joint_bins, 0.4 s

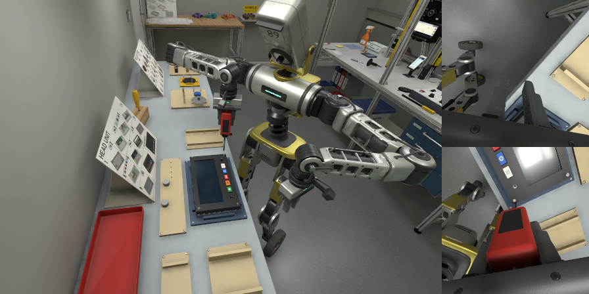R joints 108 40 -87 138 -69 90 57, 255 -112 1096, -1 0 -100, 66 -75 0, 42. L joints 88 69 -85 118 91 -94 -52, 380 290 1032, 0 0 -100, 98 -19 0, 21. Torso joints 471. Base. Camera 877 424 1645, -57 -51 -64, -70 72 5

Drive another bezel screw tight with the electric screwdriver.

125 127 126 129 123 126 129 74 128 128 128 128 128 128 128 49 128 128 128 128
